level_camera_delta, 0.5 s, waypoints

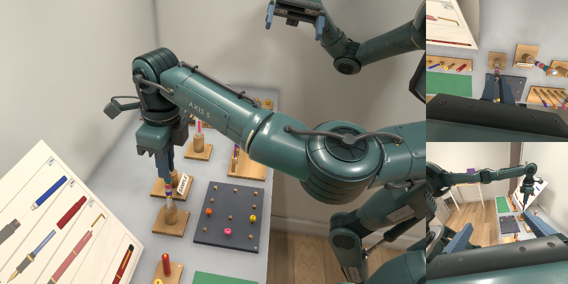R 196 261 791, -23 27 -94, -97 -15 19, 110. L -88 437 484, -1 100 0, 30 0 95, 12. Camera 593, 1 61 79, 100 -1 0

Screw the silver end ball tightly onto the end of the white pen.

R500500500 L500500500500487500515
